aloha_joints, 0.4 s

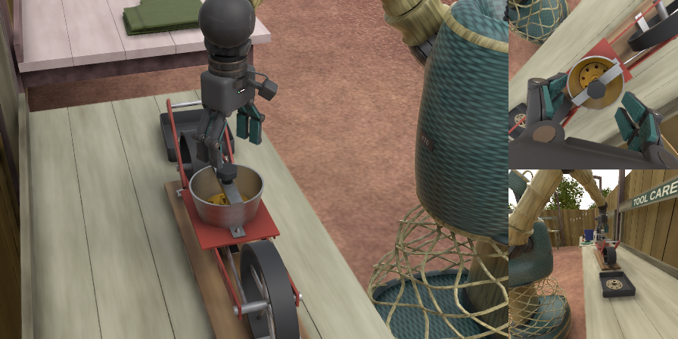R joints 140 7 56 93 -39 -71 115, 665 141 264, 0 0 -100, 81 59 0, 90. Torso joints 436. Camera 857 1092 861, -20 -81 -55, -97 24 0
[2.438, 0.120, 0.977, 1.629, -0.675, -1.235, 2.014, 0.81, 0.436]

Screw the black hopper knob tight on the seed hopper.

[2.513, 0.165, 1.005, 1.656, -0.636, -1.306, 2.012, 0.99, 0.436]
